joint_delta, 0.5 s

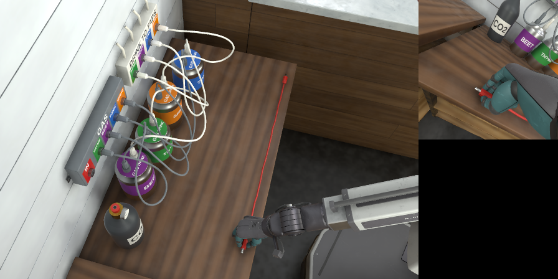R joints -34 63 36 -12 -25 31, 529 327 776, -3 15 -99, 97 25 1, 11, tips 15 36 121, 23 63 123, 7 62 123, -8 30 75, -17 31 66. Torso joints 708. Base. Camera 423 724 2155, 26 -42 -87, -85 -53 0

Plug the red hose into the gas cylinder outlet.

R486566485431494461489t501513495i500492498m500491497r500498493l501499493 B500500500
